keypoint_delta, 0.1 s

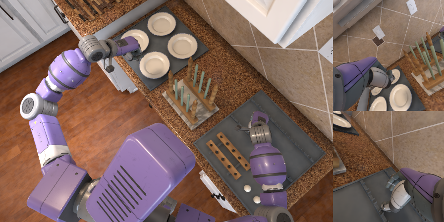R 347 1043 293, 0 100 0, 46 0 89, 41, tips 15 19 124, 24 75 125, 6 75 126, -10 41 66. L -162 814 524, 15 98 12, -78 19 -59, 0, tips 35 -65 102, 21 -42 63, 6 -40 64, -10 -38 59. Base. Camera 1118, -5 94 33, 100 5 0

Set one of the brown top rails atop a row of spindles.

R500500500498500496502500504t500500500i500500500m500500500r500500500 L500500500500500500500500500t500499500i500500500m499501501r500500501 B507529470
